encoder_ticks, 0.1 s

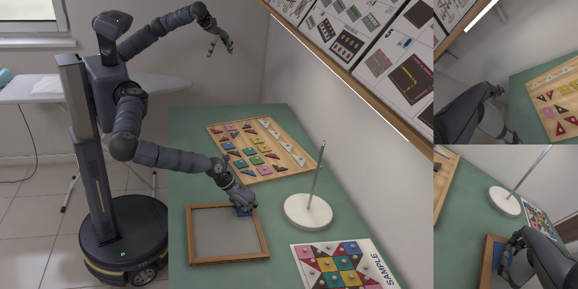R joints 81 117 -103 102 59 -37 48, 303 -694 838, 3 -3 -100, 72 -70 4, 3, tips 18 33 107, 18 58 108, 6 45 63, -10 42 56, -22 41 51. L joints 118 -1 -74 68 76 -101 67, 538 -91 1218, 0 0 -100, -100 0 0, 96, tips 15 12 123, 21 -106 124, 4 -106 125, -13 -107 122, -28 -104 102. Torso joints 625. Base. Camera -251 -1422 1740, 42 72 -56, 87 -49 2
2968,3377,877,3203,2720,1631,2598,3,18,33,107,18,58,108,6,45,63,-10,42,56,-22,41,51,3394,2032,1201,2825,2911,897,2811,96,15,12,123,21,-106,124,4,-106,125,-13,-107,122,-28,-104,102,625,0,0,2048

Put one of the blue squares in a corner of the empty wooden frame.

2967,3378,880,3203,2724,1629,2594,6,18,31,107,18,60,108,6,44,63,-10,42,56,-21,41,51,3394,2032,1201,2824,2911,897,2811,96,15,12,123,21,-106,124,4,-106,125,-13,-107,122,-28,-104,102,625,0,0,2048
